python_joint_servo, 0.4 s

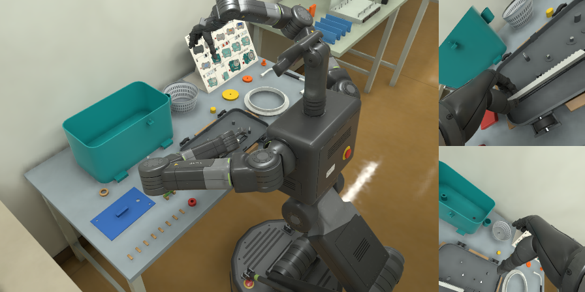R joints 125 22 -80 85 -100 95 -119, 551 -58 1127, 0 0 -100, 100 0 0, 96, tips 15 -12 123, 21 106 124, 4 106 125, -13 107 122, -28 104 102. L joints 85 37 -105 133 28 -87 101, 392 85 747, 1 -1 -100, -100 5 -1, 7, tips 15 -34 124, 24 -56 125, 6 -56 125, -10 -43 56, -22 -42 51. Torso joints 193. Base. Camera -299 823 1848, 46 -53 -71, -75 -66 0
right.servo_j([2.183, 0.388, -1.397, 1.483, -1.749, 1.656, -2.069])
right.gripper.move(0.096)
right.move_thumb(0.015, -0.012, 0.123)
right.move_index(0.021, 0.106, 0.124)
right.move_middle(0.004, 0.106, 0.125)
right.move_ring(-0.013, 0.107, 0.122)
right.move_little(-0.028, 0.104, 0.102)
left.servo_j([1.476, 0.639, -1.830, 2.325, 0.490, -1.521, 1.762])
left.gripper.move(0.007)
left.move_thumb(0.015, -0.034, 0.124)
left.move_index(0.024, -0.056, 0.125)
left.move_middle(0.006, -0.056, 0.125)
left.move_ring(-0.010, -0.043, 0.056)
left.move_little(-0.022, -0.042, 0.051)
torso.move(0.193)
base.move(0.000, 0.000, 0.000)

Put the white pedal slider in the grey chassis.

left.servo_j([1.453, 0.638, -1.843, 2.310, 0.461, -1.509, 1.765])
left.gripper.move(0.000)
left.move_thumb(0.016, -0.052, 0.118)
left.move_index(0.022, -0.049, 0.123)
left.move_middle(0.006, -0.045, 0.120)
left.move_ring(-0.011, -0.042, 0.056)
left.move_little(-0.021, -0.041, 0.052)
